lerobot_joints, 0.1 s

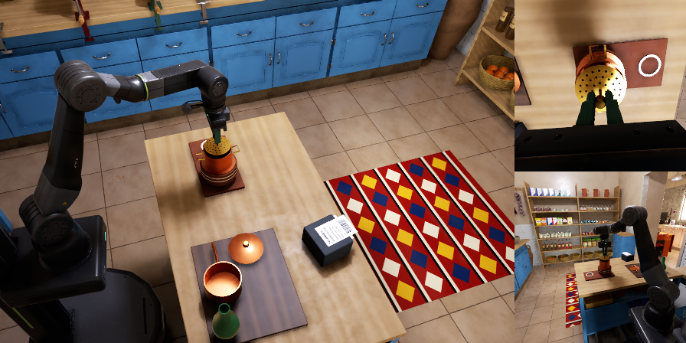R joints -26 37 63 0 80 21, 597 193 207, 0 0 -100, -9 100 0, 15. Torso joints 450. Base. Camera 488 -834 1212, 16 64 -75, 98 -22 2
{"j1.pos": -26.4, "j2.pos": 37.1, "j3.pos": 62.9, "j4.pos": -0.2, "j5.pos": 79.9, "j6.pos": 21.2, "grip.pos": 13, "t1.pos": 449.9, "forward.pos": 0.0, "left.pos": 0.0, "turn_left.pos": 0.0}

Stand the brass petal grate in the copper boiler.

{"j1.pos": -26.5, "j2.pos": 37.5, "j3.pos": 64.2, "j4.pos": -0.2, "j5.pos": 78.2, "j6.pos": 21.3, "grip.pos": 0, "t1.pos": 449.9, "forward.pos": 0.0, "left.pos": 0.0, "turn_left.pos": 0.0}
